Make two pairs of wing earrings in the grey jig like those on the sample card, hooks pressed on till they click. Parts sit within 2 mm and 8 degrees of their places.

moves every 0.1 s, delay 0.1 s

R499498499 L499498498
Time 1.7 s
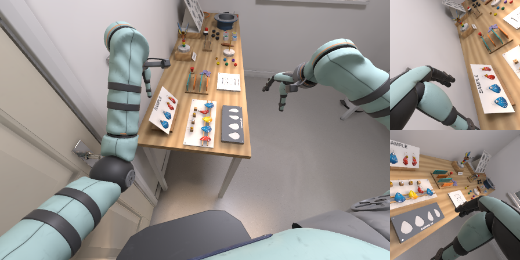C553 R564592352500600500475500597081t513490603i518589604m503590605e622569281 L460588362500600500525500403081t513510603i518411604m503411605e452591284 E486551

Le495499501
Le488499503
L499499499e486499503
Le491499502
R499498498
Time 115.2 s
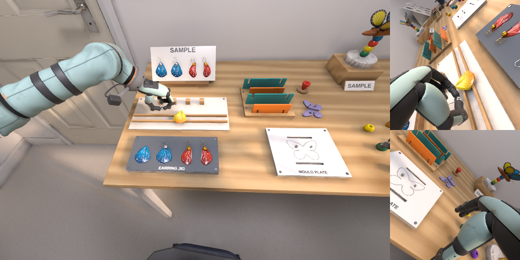C554 R601585284500600500514500599081t513490603i518589604m503590605e632551194 L468596335500600501403500477003t515474590i516455592m506463556e389557285 E509538

L482503450
L484506455
L487510464
L491513476
L495510487
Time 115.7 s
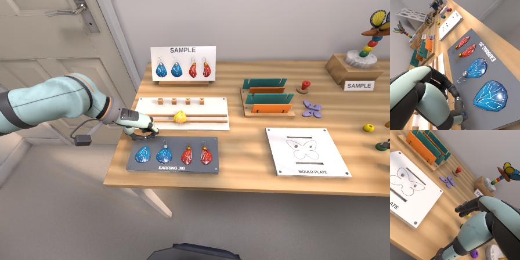C554 R601585284500600500514500599081t513490603i518589604m503590605e632551195 L460599311500600501403500477003t515474590i516455592m506463556e375550269 E509538

hold
hold
hold
L500500499499498503500
L501500499498495507500
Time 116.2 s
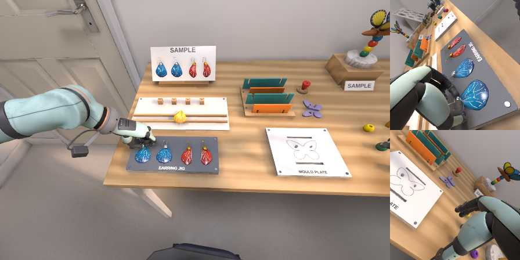C554 R601585284500600500514500599081t513490603i518589604m503590605e632551194 L458602308499600500403499477003t515474590i516455592m506463556e374549267 E509538

L501500500498493508500i500504497
L501500500498494508500
L501501499499497505500
L500501499
L499501498t501499500i501503498
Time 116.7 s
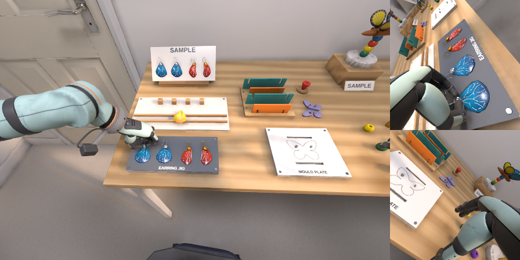C554 R601585284500600500514500599081t513490603i518589604m503590605e632551194 L459603308488599496406487469003t515474590i516455592m506463556e377550271 E509538

hold
Lt500499500m500500501
hold
L500499499
hold
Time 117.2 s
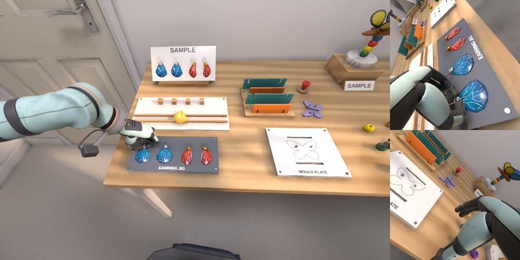C554 R601585284500600500514500599081t513490603i518589604m503590605e632551194 L459603308488599496406487469003t515474591i516455592m506463557e377550271 E509538

hold
Lt500499500i500502499
Lt500499500i500501500
Lt500501500i500499500
Lt500502500i500498500
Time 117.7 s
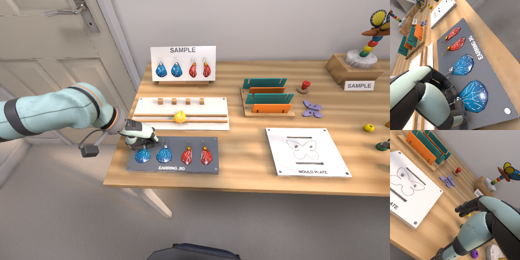C554 R601585284500600500514500599081t513490603i518589604m503590605e632551194 L459603308488599496406487469003t515474591i516455592m506463557e377550271 E509538

Lt500503500i500497500
Lt500503500i500497500
Li500496500m500500501
Lt500499500i499495500m500501503
L500497499t500497500m500501504
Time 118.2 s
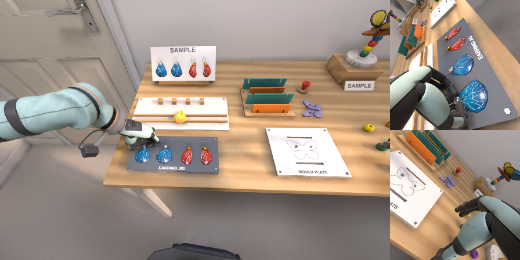C554 R601585284500600500514500599081t513490603i518589604m503590605e632551194 L459604308488599496406487469009t515478591i516450592m506463557e377550271 E509538

L500496499
L499495499500500497500m500500503
L497493499502500491500
L496493499504500489500t500499500
L497496499503500493500
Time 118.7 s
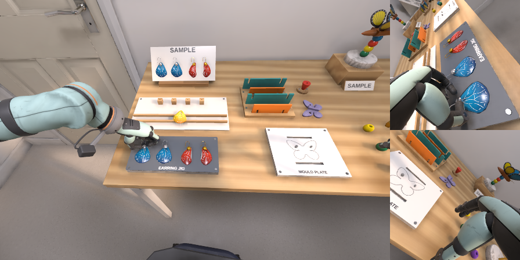C554 R601585284500600500514500599081t513490603i518589604m503590605e632551194 L458601308496600498405496469007t515475591i515447592m506464562e374548266 E509538

hold
hold
hold
hold
Lt500497500i501505500
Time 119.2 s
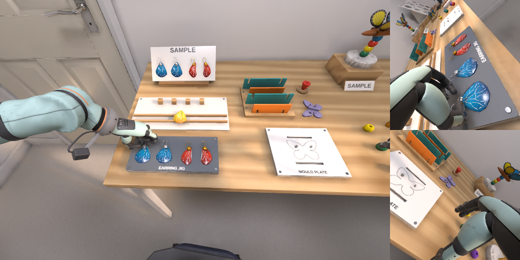C554 R601585284500600500514500599081t513490603i518589604m503590605e632551194 L458601308500600500405500469006t515474591i515447592m506464562e373548265 E509538

Lt500496500
Li501506500
Lt500497500i500506500
Lt500497499i500506499
Lt500497500
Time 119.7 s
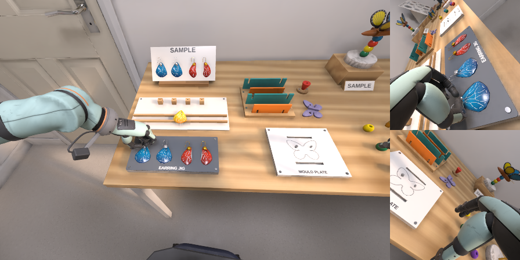C554 R601585284500600500514500599081t513490603i518589604m503590605e632551194 L458601308500600500405500469000t515470591i516455592m506464562e373548265 E509538

Lt499497500
Lt499496500
L499499499t500496500
L499500499t500497500
L499502499t501498498i501503498m499500499
L499504499m500500498
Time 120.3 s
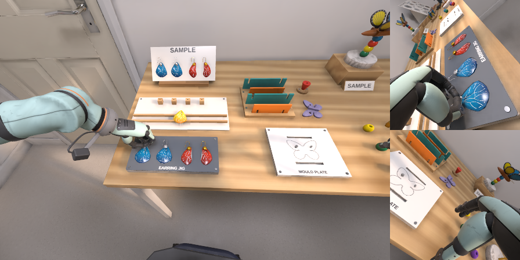C554 R601585284500600500514500599081t513490603i518589604m503590605e632551194 L458602308500600500405500469000t514466591i516456592m506464562e373548265 E509538

L500505499t501496497i501506497m500500497
L500506499t502487492i502513491
L499508499t504479486i504519485m500500497
L498510500t505477483i505521482m500500497
L499511500t505477484i505520483
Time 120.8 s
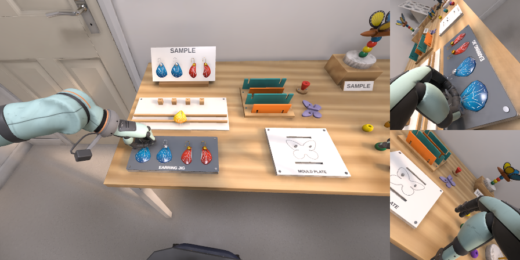C554 R601585284500600500514500599081t513490603i518589604m503590605e632551195 L458603309500600501405501469000t514466589i517458589m506464558e373549266 E509538

Lm500500497
hold
Lm500500497
hold
L499507500t504479486i504518485
L499498500t502492498i501505496m500500502
L498487500t499513504i497483503m500500505
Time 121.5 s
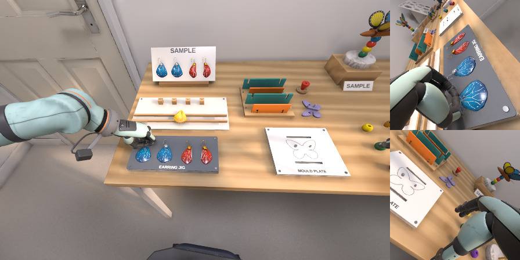C554 R601585284500600500514500599081t513490603i518589604m503590605e632551196 L458603309500600500405500469000t514466589i517458590m506464554e373549267 E509538

L496477499t498525504i497475503
L491468498t498525503i497474503m500500505
L482460499t499517500i498483500m500500505
L476456501
L474460503t500503499
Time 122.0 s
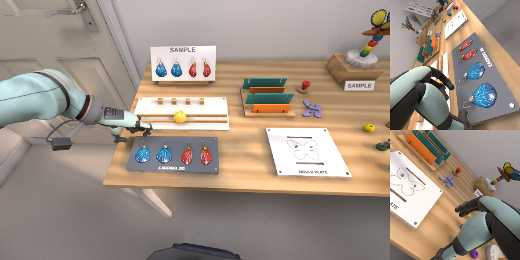C554 R601585284500600500514500599081t513490603i518589604m503590605e632551194 L454589308500600500405500469028t513489593i514433593m506464560e372539261 E509538

L475467503
L480475501
L487483500
hold
hold
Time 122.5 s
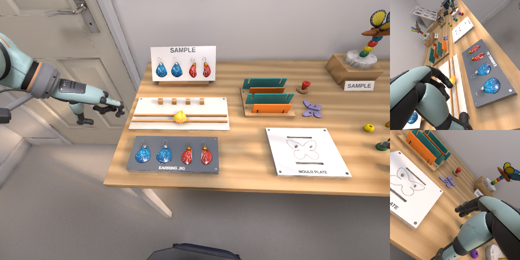C554 R601585284500600500514500599081t513490603i518589604m503590605e632551195 L442573310500600500405500469032t513492592i513430592m506464563e371525250 E509538

hold
L499499499
hold
hold
hold
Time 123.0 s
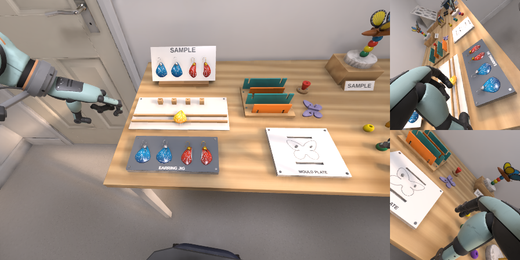C554 R601585284500600500514500599081t513490603i518589604m503590605e632551195 L442573310500600500405500469032t513492592i513430592m506464563e371525250 E509538

hold
hold
hold
hold
hold
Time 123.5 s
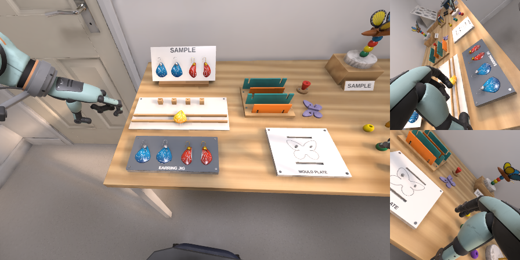C554 R601585284500600500514500599081t513490603i518589604m503590605e632551195 L442573310500600500405500469032t513492592i513430592m506464563e371525250 E509538

done
